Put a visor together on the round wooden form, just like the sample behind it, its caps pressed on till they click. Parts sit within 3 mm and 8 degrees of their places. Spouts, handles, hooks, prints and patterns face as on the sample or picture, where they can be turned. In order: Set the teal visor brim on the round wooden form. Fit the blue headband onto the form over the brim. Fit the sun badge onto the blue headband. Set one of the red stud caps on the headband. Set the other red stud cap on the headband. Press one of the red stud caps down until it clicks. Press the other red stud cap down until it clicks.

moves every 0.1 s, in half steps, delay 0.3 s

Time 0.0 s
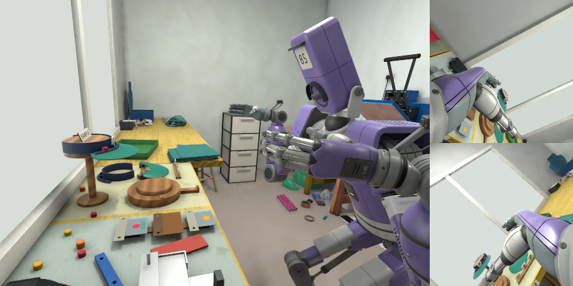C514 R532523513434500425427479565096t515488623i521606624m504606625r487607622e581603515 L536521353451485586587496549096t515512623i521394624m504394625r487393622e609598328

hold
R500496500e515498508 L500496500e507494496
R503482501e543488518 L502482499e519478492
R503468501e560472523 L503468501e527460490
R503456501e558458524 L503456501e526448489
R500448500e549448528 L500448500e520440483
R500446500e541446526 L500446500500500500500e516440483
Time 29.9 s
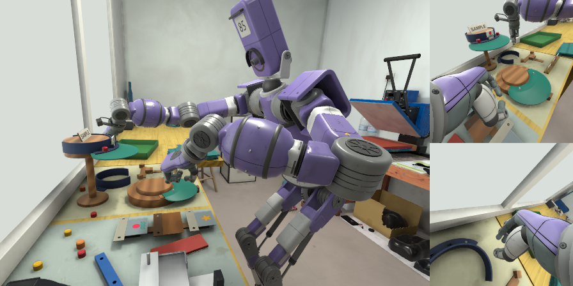C514 R392575478505600500433504574020t515529624i524564625m506565625r490540566e471530497 L478567400512591540596500473003t518466606i519440607m507456574r490460566e565534347

R500520491
hold
R500502500
hold
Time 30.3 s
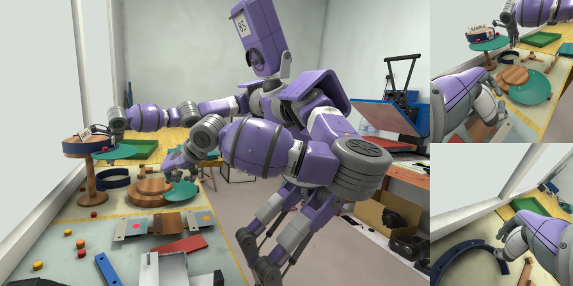C514 R392581475502600497443504582020t515529624i524564625m506565625r490540566e473528491 L478567400512591541596500473003t518466606i519440607m507456574r490460566e565534347

R500502500
R498510501496500497500
R498520501491500496500
R498522501
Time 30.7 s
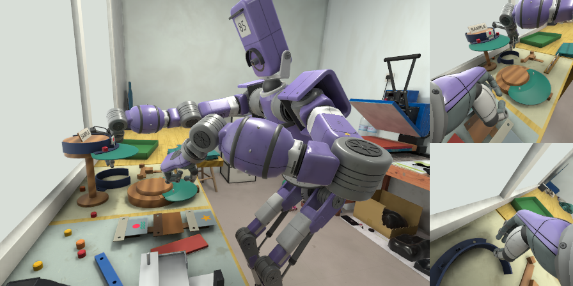C514 R392582474502600497443503582020t515529624i524564625m506565625r490540566e473529491 L478567400512591541596500473003t518466606i519440607m507456574r490460566e565534347

R499522503496498497500e504488482
R500518500e504492486
R502516499500500500500e504506500
R502512504e500510504 L500500500
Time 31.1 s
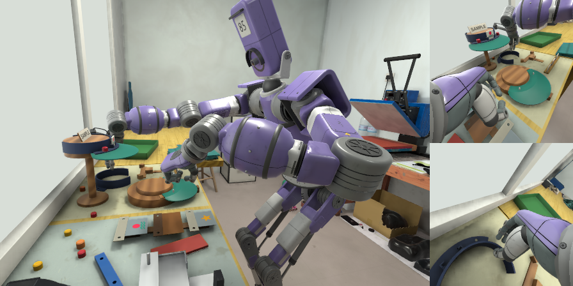C514 R392586475504600493443508582020t515529624i524564625m506565625r490540566e473527488 L478567400512591541596500473003t518466606i519440607m507456574r490460566e565534347

hold
hold
hold
hold
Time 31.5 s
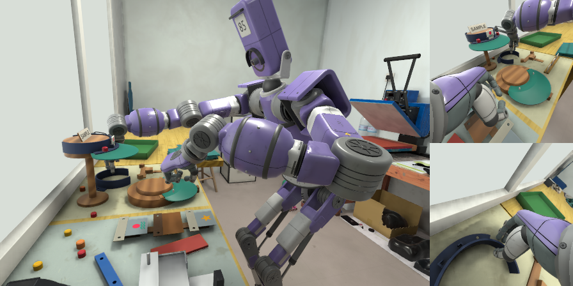C514 R392588475505600492443509582020t515529624i524564625m506565625r490540566e473528488 L478567400512591541596500473003t518466606i519440607m507456574r490460566e565534347

Rt500503500i500498500m500498500
Rt500505500i500496500m500496500
Rt500505500i500496500m500496500
Rt500505500i500495500m500496500
Rt500505500i500495500m500496500
Rt500505500i500495500m500496500
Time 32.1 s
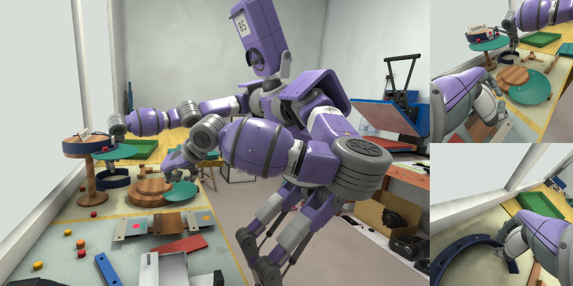C514 R392588475505600492443509582013t515533624i524561625m506561625r490540566e473528488 L478567400512591541596500473003t518466606i519440607m507456574r490460566e565534347

Rt500505500i500495500m500495500
Rt500505500i500495500m500495500
Rt500500499i500499500m500495500
Rt500503499i499498499m500499500
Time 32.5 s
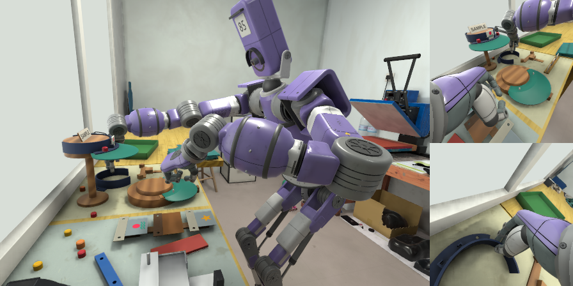C514 R392588475505600492443509582003t515538625i524555626m506556625r490540566e473528488 L478567400512591541596500473003t518466606i519440607m507456574r490460566e565534347

Rt501510496i499496498m500498498r500500499
Rt501518494i498493497m499496497r500500497
Rt502520493i498491497m499493496
R499492498r500500497
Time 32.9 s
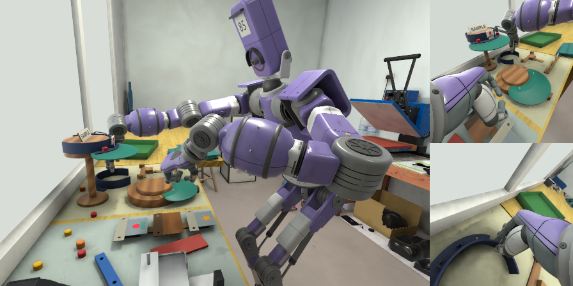C514 R392588475505600492443509582001t515538625i524554625m507554625r490540566e473528488 L478567400512591541596500473003t518466606i519440607m507456574r490460566e565534347

R499482498t502517493r500500497
R499478498
R498482501r500500497
R498488501
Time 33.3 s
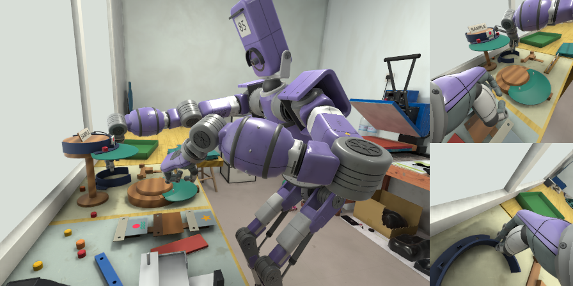C514 R392586474504600492443509581000t515541624i524554626m506554625r490540562e473527488 L478567400512591541596500473003t518466606i519440607m507456574r490460566e565534347

Rt502517494r500501497
hold
hold
R509478495r500501498
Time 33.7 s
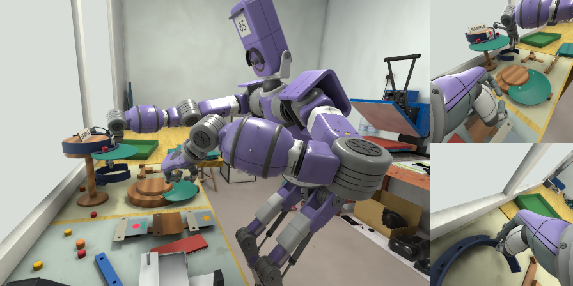C514 R391584474504600492443509582000t515540624i524554626m506554625r490541559e473527489 L478567400512591541596500473003t518466606i519440607m507456574r490460566e565534347

R520458491500498500500
R530452489500484500500e494536569
R538456487500468500500
R543458484500456500500
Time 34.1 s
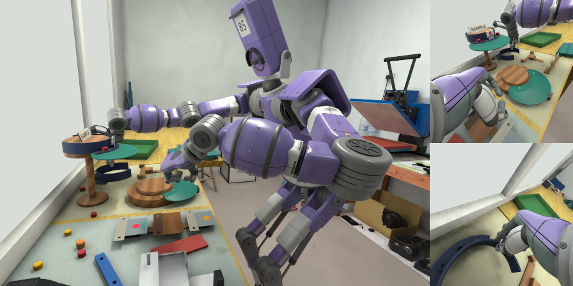C514 R393579473504600492442509581000t515540624i524554626m506554625r490542556e472531495 L478567400512591541596500473003t518466606i519440607m507456574r490460566e565534347

R545462483500448500500
R546464480500444500500
R544466481499444498500
R546466480499442498500
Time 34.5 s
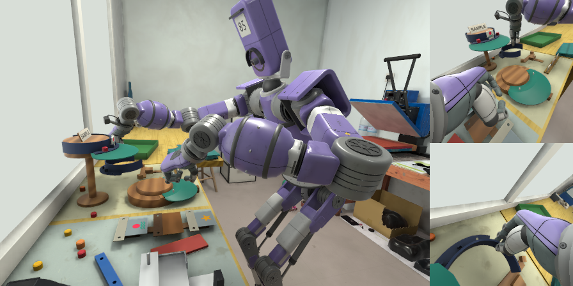C514 R402570470505600494420507560000t515540624i524554626m506554625r490542556e472538510 L478567400512591541596500473003t518466606i519440607m507456574r490460566e565534347

R547470477500444500500e503500544
R547470477500444500500i497490496r500501500
R546472476499444498500
R548474475499444498500
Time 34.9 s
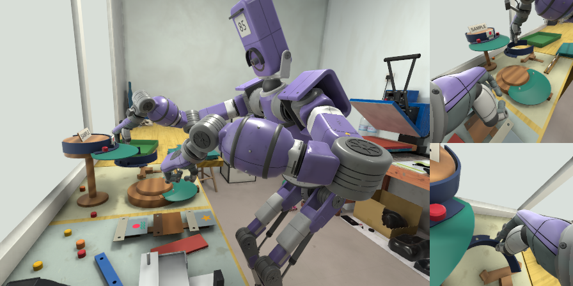C514 R414562465506600498402507517000t515540624i524554626m506554625r490542556e473540521 L478567400512591541596500473003t518466606i519440607m507456574r490460566e565534347

R547476473500444500500
R547480473500446500500
R549480469497444499500
R547484468497444499500
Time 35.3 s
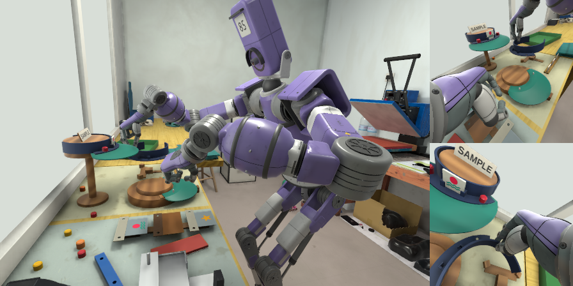C514 R423557461507600500402507481000t515540624i523554626m506554625r490543556e474540526 L478567400512591541596500473003t518466606i519440607m507456574r490460566e565534347

R547486466499444498500
R547490464500444500500
R545494460498444501500
R542500460497446499500
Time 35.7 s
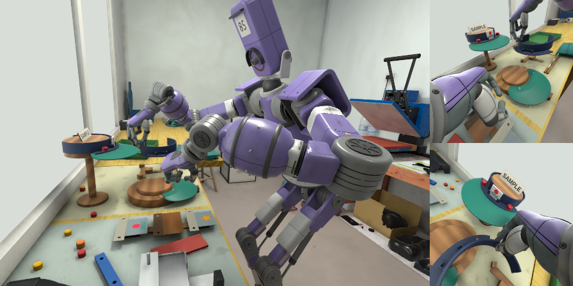C514 R433554454506600503419506442000t515540624i523554626m506554625r490543556e474541528 L478567400512591541596500473003t518466606i519440607m507456574r490460566e565534347

R541504458499446498500
R538512457499446498500
R535516454499444498500
R532520454499444498500
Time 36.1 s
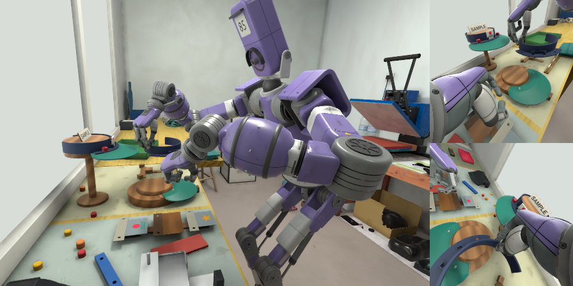C514 R443553445504600504450506414000t515540624i523554626m506554625r490543556e474541525 L478567400512591541596500473003t518466606i519440607m507456574r490460566e565534347

R528526454498444501500
R522530457498446501500
R520534456500444500500
R517538455499446498500
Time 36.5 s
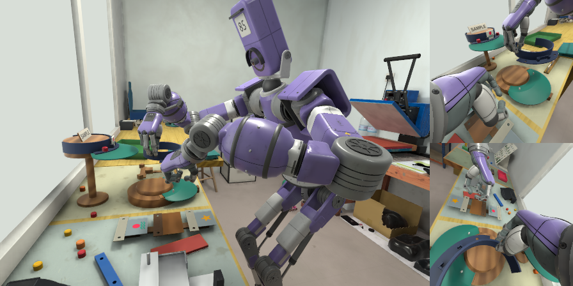C514 R450558435503600505489505401000t515540624i523554626m506554625r490543556e473542517 L478567400512591541596500473003t518466606i519440607m507456574r490460566e565534347

R515542456499448498500
R511544458498464501500
R511546460498484501500
R508542468500496500500
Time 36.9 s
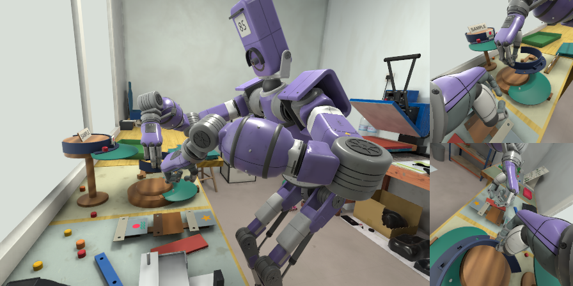C514 R453566425502600505529505404000t515540624i523554626m506554625r490543556e474543506 L478567400512591540596500473003t518466606i519440607m507456574r490460566e565534347

R503534480
R502520490
R501508497
hold
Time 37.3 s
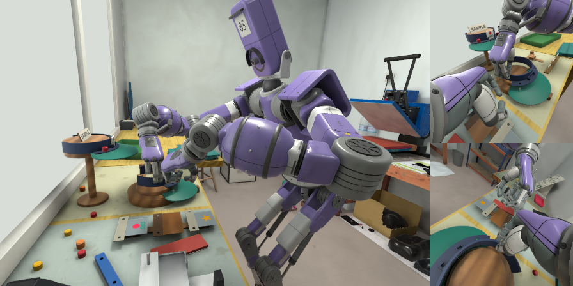C514 R455575418501600505536504407000t515540624i523554626m506554625r490543556e476545499 L478567400512591541596500473003t518466606i519440607m507456574r490460566e565534347

hold
R501504502500498500500
R503508501500496500500
R503510501
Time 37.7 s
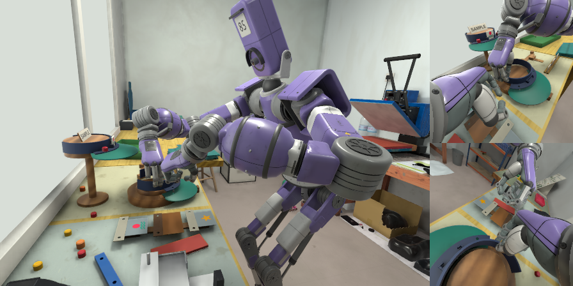C514 R455576418501600505536504407000t515540624i523554626m506554625r490543556e476545499 L478567400512591541596500473003t518466606i519440607m507456574r490460566e565534347

R500510500
R500510500
R500510500502498499500
R500508500
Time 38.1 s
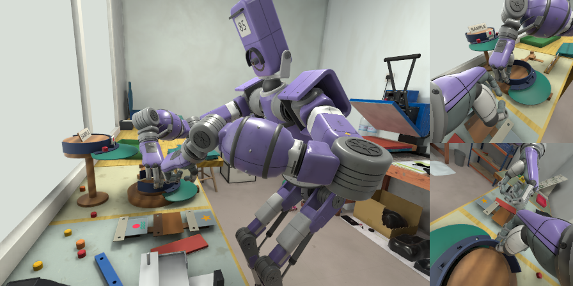C514 R455578418501600505538504408000t515540624i523554626m506554625r490543556e477546499 L478567400512591541596500473003t518466606i519440607m507456574r490460566e565534347

R499506498500498500500
hold
R500502500
hold
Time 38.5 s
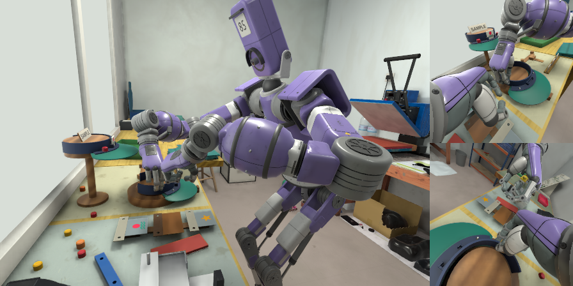C514 R455580418502600506539505408000t515540624i523554626m506554625r490543556e477547499 L478567400512591541596500473003t518466606i519440607m507456574r490460566e565534347

hold
R500500500t502512496i499492497m500494497
Rt500504499i500497499m500498499
Rt500499500i500501500m500501500
Rt500499500i499502500m500502500
Rt500499500i499502500m500502500
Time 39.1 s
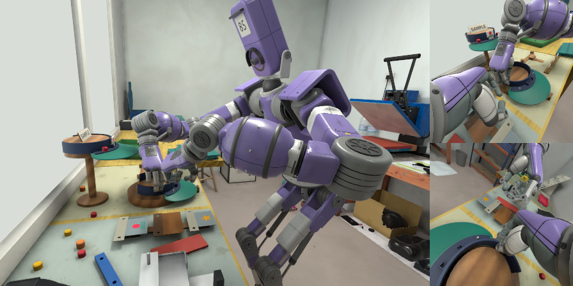C514 R455580418502600506539505408000t515540625i524554626m506554625r490543556e477547499 L478567400512591541596500473003t518466606i519440607m507456574r490460566e565534347

Rt500498500i499502500m500502500
Rt500494500i500506500m500505500r500499501
Rt500493500i500507500m500506500r500499505
Rr500497507
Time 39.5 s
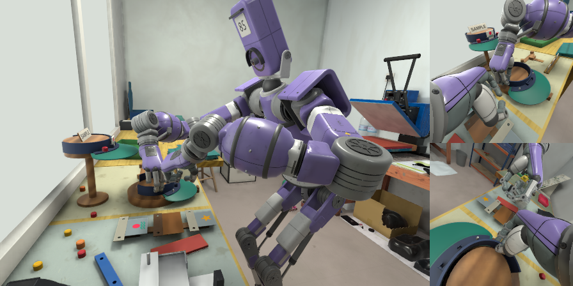C514 R455580418502600506539505408004t515538625i523556626m506557625r490543556e477547499 L478567400512591541596500473003t518466606i519440607m507456574r490460566e565534347

Rr500498507
Ri501500499r500499505
hold
R500498500
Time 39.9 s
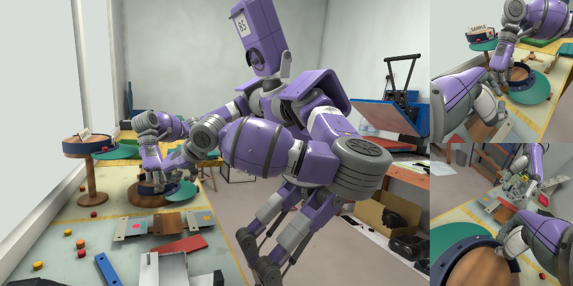C514 R455580418501600506539505408016t514531625i523563626m506563625r490541562e477547499 L478567400512591541596500473003t518466606i519440607m507456574r490460566e565534347

R500486500r500500501
R500472500e490482503
R501464506
R502466517
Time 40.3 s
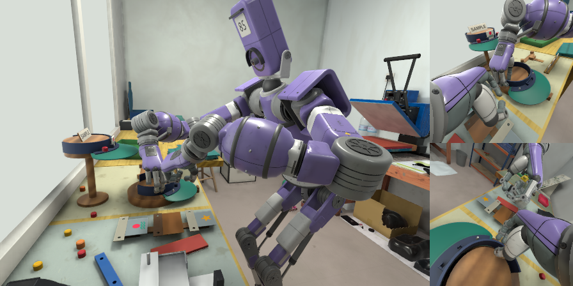C514 R455580418502600506539505408017t515531625i524562625m506563625r490540565e477546498 L478567400512591541596500473003t518466606i519440607m507456574r490460566e565534347

R502474538499500503500
R502486555498502505500
R504492554497502506500
R503496539497502506500
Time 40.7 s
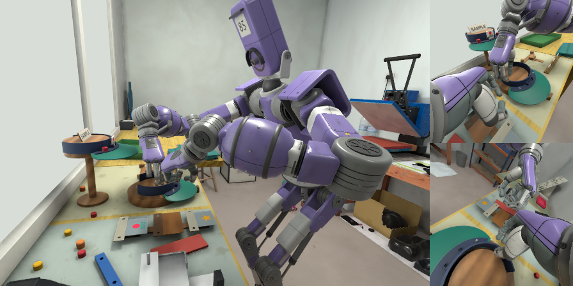C514 R456572421501600505539505408017t515531625i524563625m506563625r490540566e475544503 L478567400512591541596500473003t518466606i519440607m507456574r490460566e565534347

R501500520497500504500
R501500506
hold
hold
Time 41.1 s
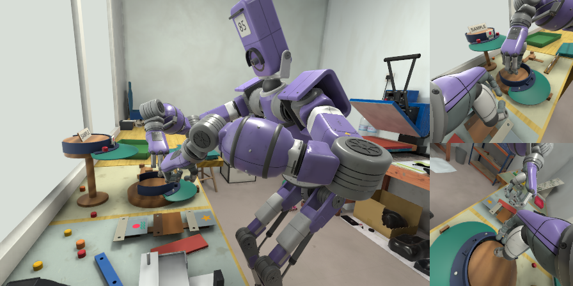C514 R456571431496600503537504407017t515531625i524563625m506563625r490540566e475547513 L478567400512591541596500473003t518466606i519440607m507456574r490460566e565534347

hold
Rt500495501i499507502m500497498
Rt500483502i498521503m499485486
Rt500468501i497532502m499482468
Rt500464497i494533497m500485458
Rt500473496i494522495m501495466
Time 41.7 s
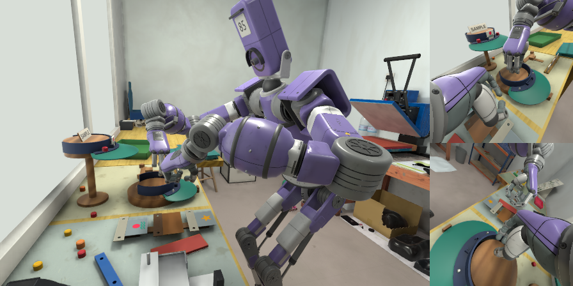C514 R456571431496600503538504408020t514528625i523567626m506561624r490540566e475547513 L478567400512591541596500473003t518466606i519440607m507456574r490460566e565534347

Rt501486496i495511496m501500483
Rm500501493
hold
Rt500499500
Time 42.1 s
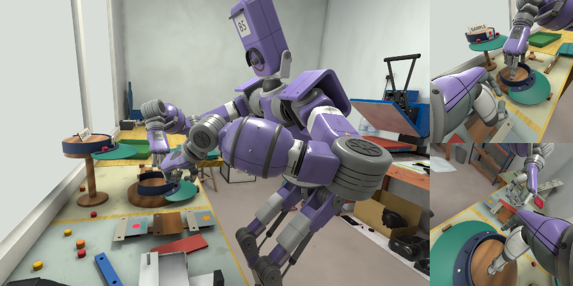C514 R456571431496600503538504408066t515491624i517600626m506543578r490540566e475547513 L478567400512591541596500473003t518466606i519440607m507456574r490460566e565534347

hold
hold
R501500520t500509502i500497501
R505500543499502503500t500512501i500492500
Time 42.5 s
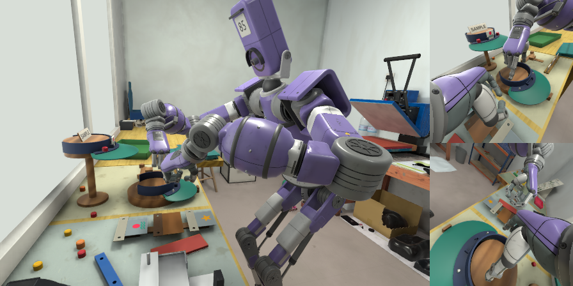C514 R456571431496600503538504408071t515487623i516602625m506544574r490540566e475547513 L478567400512591541596500473003t518466606i519440607m507456574r490460566e565534347

R510502565496504509500t500511501i500489500
R511502580492504515500t499511500i499491499
R511504589490504519500t499512500i499490500
R509506595491504521500t500512500i500488500
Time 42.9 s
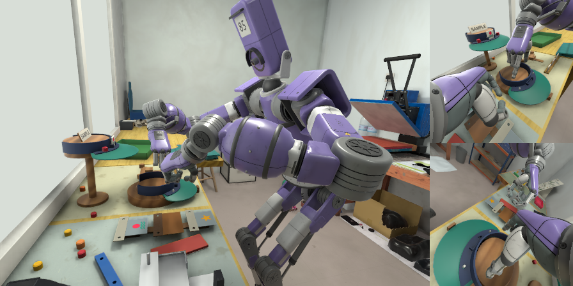C514 R457571437494600502537504407058t515497625i516595626m506544574r490540566e477549522 L478567400512591541596500473003t518466606i519440607m507456574r490460566e565534347

R509508593492506523500t500511500i500488500
R508510596492506523500t500502500i500498500
R505512595491506521500t501508499i501494499m500500498r500500498
R504514593492506523500t500501500i500498500m501500500r500499500
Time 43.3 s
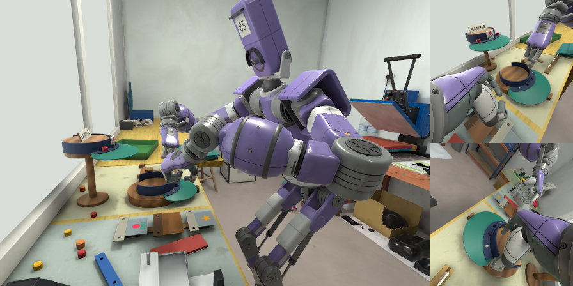C514 R459572457479598495533503406037t515510624i515581626m506544574r490540566e486551546 L478567400512591541596500473003t518466606i519440607m507456574r490460566e565534347

R503516591492504523500t500503500r500500501
R503518587492504520500t500504500i500495500r500500501
R500522577495504516500t500501500i499500500
R500524559497502511500i500501500m499500500
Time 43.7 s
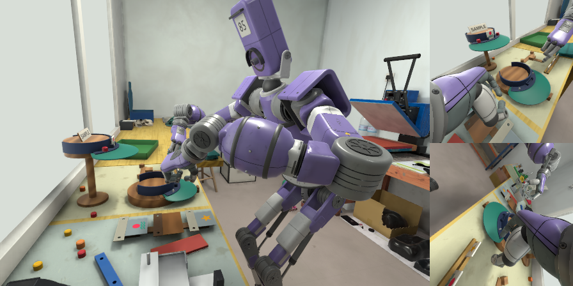C514 R459574477462592490528501404029t515516624i515576625m506544574r490540565e502545570 L478567400512591541596500473003t518466606i519440607m507456574r490460566e565534347

R499526541498502505500t500499500
R498524526
R499514512500500500500
R500506504
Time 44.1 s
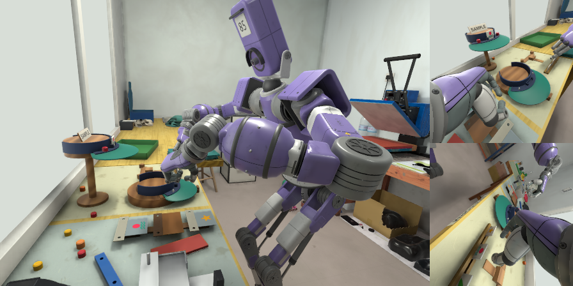C514 R459579492452587487526501403027t515517624i515575625m506544574r490540566e514530583 L478567400512591541596500473003t518466606i519440607m507456574r490460566e565534347

hold
hold
R499514498
R499526498498502501500
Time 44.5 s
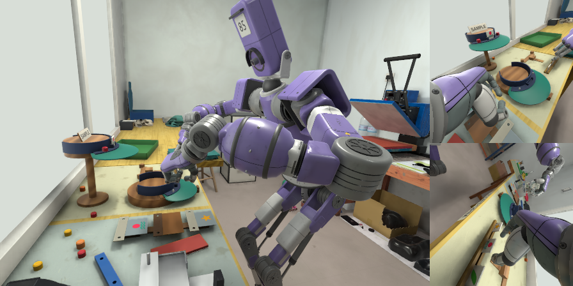C514 R459582494451586487526500403028t515517624i515576625m506544574r490540566e514529584 L478567400512591541596500473003t518466606i519440607m507456574r490460566e565534347

R500528500
R500522500
R500512500
R500504500
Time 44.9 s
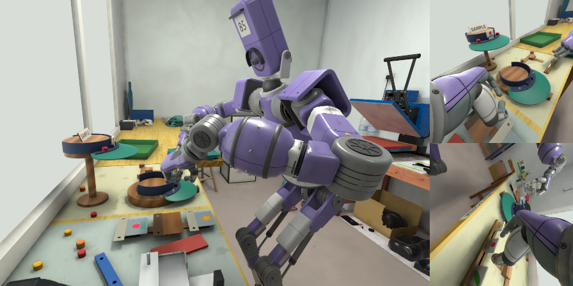C514 R459586494451586487525500403028t515517624i515576625m506544574r490540566e515531583 L478567400512591541596500473003t518466606i519440607m507456574r490460566e565534347

hold
hold
Rt500503500i500497500
Rt500505500i500495500
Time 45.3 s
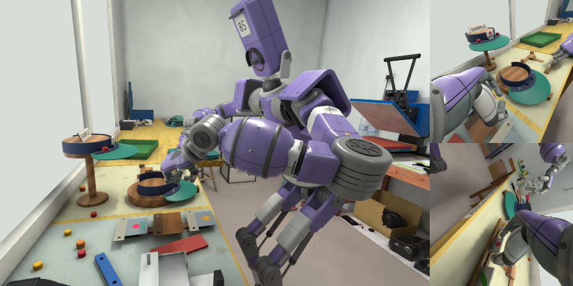C514 R459587494451586487525500403028t515517624i515576625m506544574r490540566e515532583 L478567400512591541596500473003t518466606i519440607m507456574r490460566e565534347

hold
Rt500504500i500495500
Rt500499500i500499500
Rt500503499i500495499m500500499r500500499
R500498500t500507499i500493499m501500497r500500497
R500492500
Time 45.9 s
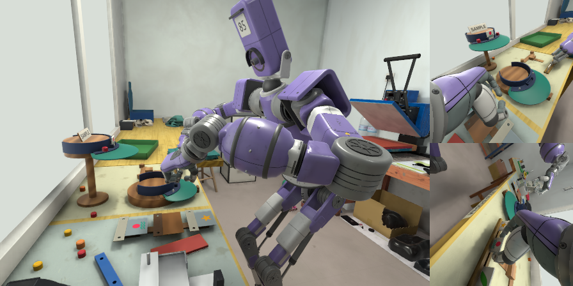C514 R459587494451586487525500403021t515521624i515572626m506543574r490540566e515532583 L478567400512591541596500473003t518466606i519440607m507456574r490460566e565534347

R500484500t501508499m500500497r500500497
R500480500i501492499m500500497r500500497
R500480500m500500497
R500488500t500507499m500500497r500500497
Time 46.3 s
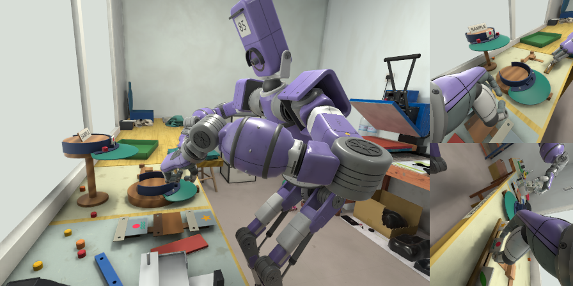C514 R459586494451586487525500403020t515522624i515571626m507544571r490540563e515531583 L478567400512591541596500473003t518466606i519440607m507456574r490460566e565534347

hold
Rm500500497r500501498
R500500500
R501496497
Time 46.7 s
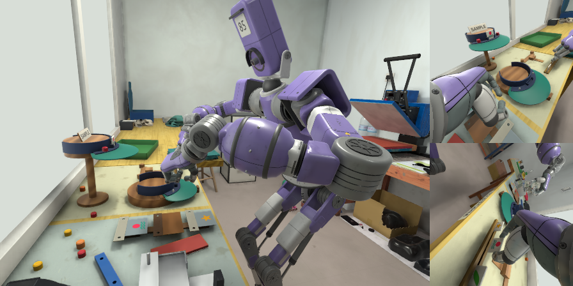C514 R459583494451586487525500403020t515522624i515571626m507544567r490540560e515530584 L478567400512591541596500473003t518466606i519440607m507456574r490460566e565534347

R505480488499500498500i501493498m500501499r500501499
R509464475497500499500e490504494
R508468442495500498500e473548471
R502478410493498499500
